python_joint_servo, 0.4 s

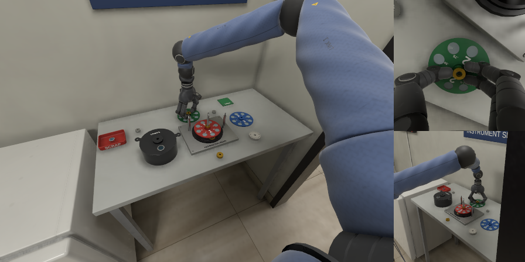R joints 111 22 -126 86 -65 21 24, 875 -150 6, -1 0 -100, -62 78 0, 21, tips 0 -24 158, 15 19 160, -15 20 160. Torso joints 587. Base. Head -13 43. Camera 138 -24 568, 71 -17 -68, -23 -97 0
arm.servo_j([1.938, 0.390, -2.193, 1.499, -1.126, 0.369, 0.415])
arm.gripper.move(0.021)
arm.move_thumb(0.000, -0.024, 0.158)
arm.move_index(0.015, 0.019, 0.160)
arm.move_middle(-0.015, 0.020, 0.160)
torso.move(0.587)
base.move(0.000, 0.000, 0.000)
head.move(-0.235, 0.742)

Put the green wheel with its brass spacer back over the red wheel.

arm.servo_j([2.010, 0.412, -2.169, 1.539, -1.179, 0.407, 0.416])
arm.gripper.move(0.006)
arm.move_thumb(0.000, -0.007, 0.150)
arm.move_index(0.015, 0.002, 0.151)
arm.move_middle(-0.015, 0.006, 0.152)
torso.move(0.588)
